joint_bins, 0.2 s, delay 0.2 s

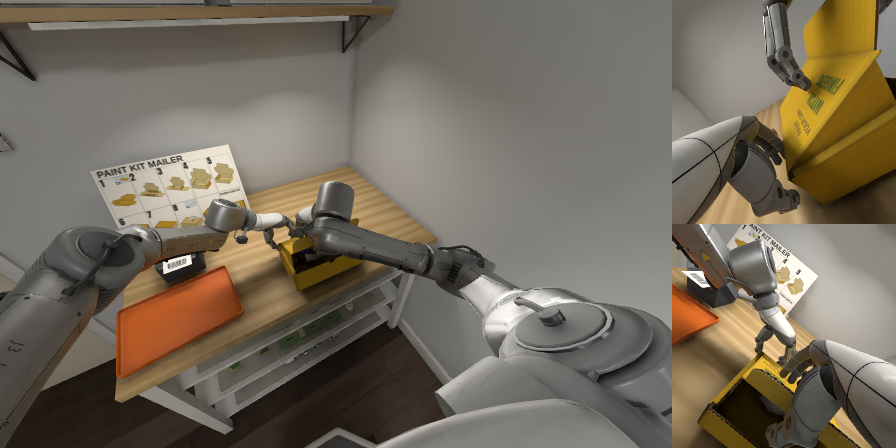R joints 32 39 -38 126 26 -94 52, 591 -176 947, -1 0 -100, 99 13 -1, 67, tips 12 9 133, 25 92 135, 7 91 135, -11 92 131. L joints 83 12 -127 42 22 38 81, 715 -127 850, -6 -22 -97, -17 96 -20, 44, tips 14 -21 134, 25 -80 135, 6 -81 136, -12 -81 131. Torso joints 752. Base. Camera 131 -38 1457, 66 -32 -68, -43 -90 0

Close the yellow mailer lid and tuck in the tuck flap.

128 128 128 128 128 128 128 184 127 121 128 128 134 128 128 134 128 128 133 128 127 126 126 122 129 132 129 108 128 128 128 128 128 128 128 128 128 128 128 128 128 128 128 128
